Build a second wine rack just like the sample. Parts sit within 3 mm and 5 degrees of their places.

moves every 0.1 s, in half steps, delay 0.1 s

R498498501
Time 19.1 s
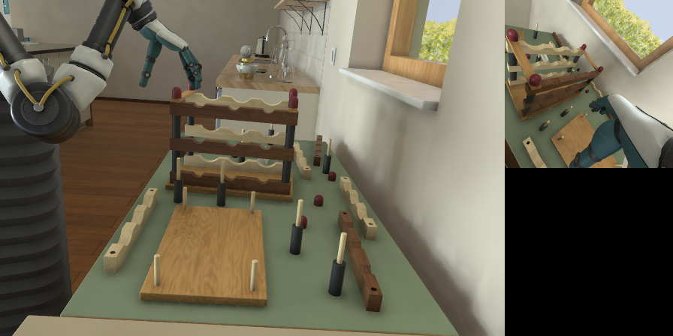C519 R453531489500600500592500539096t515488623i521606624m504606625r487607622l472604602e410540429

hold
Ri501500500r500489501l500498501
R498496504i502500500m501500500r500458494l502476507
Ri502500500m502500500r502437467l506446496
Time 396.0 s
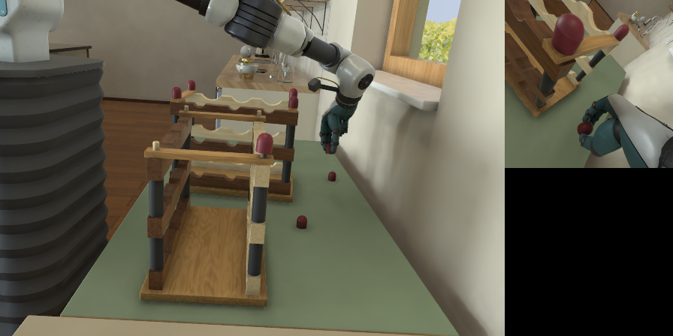C519 R557571519506599487483514598019t515530624i524565625m506563625r491538559l479539553e495492467

R489488493 B456538471
R491492496 B456539470
B457538471
R495498503 B459535473
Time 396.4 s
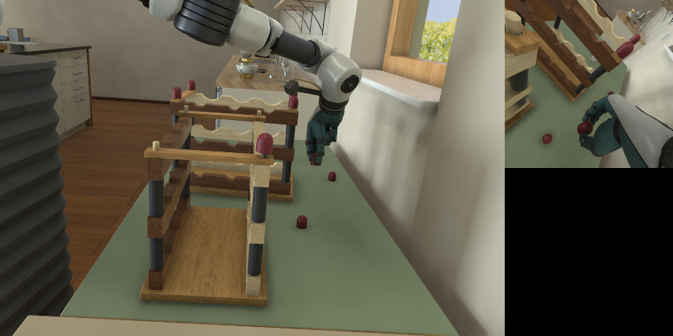C519 R541570486506599487491513599019t515530624i524565625m506563625r491538559l479539553e477492440

B465531477
R499500503 B472525482
B480517487
R500500507 B490508493
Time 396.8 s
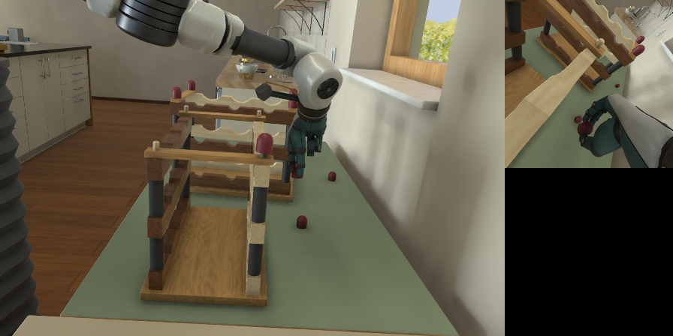C519 R528570462505599487498513599019t515530624i524565625m506563625r491538559l479539553e460493420

hold
R503500505
hold
hold
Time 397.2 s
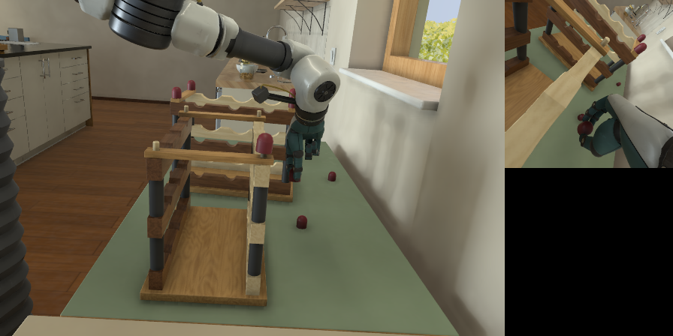C519 R528571461505599487498513599019t515530624i524565625m506563625r491538559l479539553e457494418

hold
hold
hold
hold
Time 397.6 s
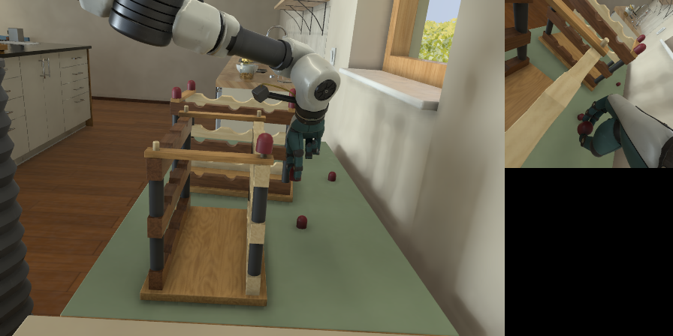C519 R527570460505599487498513599019t515530624i524565625m506563625r491538559l479539553e457492416

hold
hold
R492492502
R491476512500496500500
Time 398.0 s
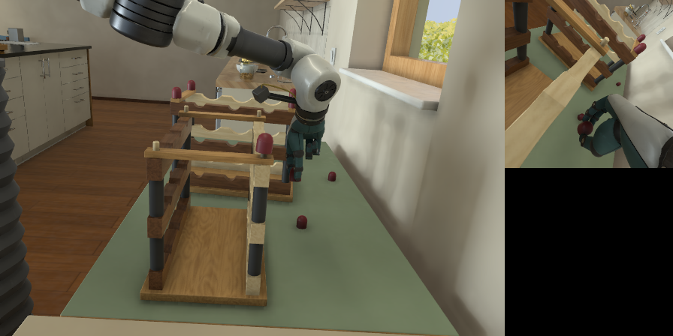C519 R528571460505599487498513599019t515530624i524565625m506563625r491538559l479539553e457493417

R491454524500490500500
R490430541503482501500
R487412552504476500500
R482400555504472500500
